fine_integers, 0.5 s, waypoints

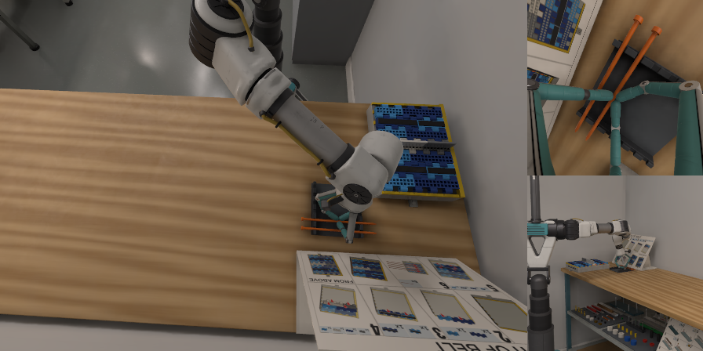R 625 -612 -7, 14 -26 -96, -46 84 -29, 5, tips 0 -10 166, 7 5 166, -6 5 166. Base. Camera 511 -807 682, -19 28 -94, 84 55 0
62542,-61208,-735,-7560,29386,-4397,463,0,-1022,16644,666,458,16576,-635,459,16574,0,0,0

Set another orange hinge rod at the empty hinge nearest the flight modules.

62276,-60930,1623,-7585,29340,-4337,85,0,-762,16536,574,307,16510,-543,309,16510,-1,78,1
